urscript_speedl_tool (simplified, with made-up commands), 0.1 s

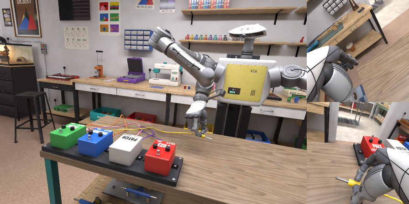R 211 312 657, 19 95 -25, -74 -3 -68, 0, tips 18 40 123, 22 62 124, 7 48 68, -11 47 60. L 769 95 508, 0 100 0, 32 0 95, 104, tips 9 10 133, 25 -112 135, 6 -113 135, -11 -113 131. Base. Camera 382, 1 26 96, 100 -5 0

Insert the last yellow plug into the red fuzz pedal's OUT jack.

right: speedl(in_tool([-0.051, 0.099, -0.017, -0.59, -0.04, 1.15]), a=5)
right: rq_move(255)
right: set_thumb([0.011, 0.033, -0.021])
right: set_index([0.007, -0.030, -0.028])
right: set_middle([0.000, 0.000, 0.000])
right: set_ring([0.000, 0.000, 0.000])
left: speedl(in_tool([0.001, -0.004, 0.002, 0.00, 0.00, 0.00]), a=5)
left: rq_move(0)
left: set_thumb([0.000, 0.000, 0.000])
left: set_index([0.000, 0.000, 0.000])
left: set_middle([0.000, 0.000, 0.000])
left: set_ring([0.000, 0.000, 0.000])
set_base([0.000, 0.000, 0.00])
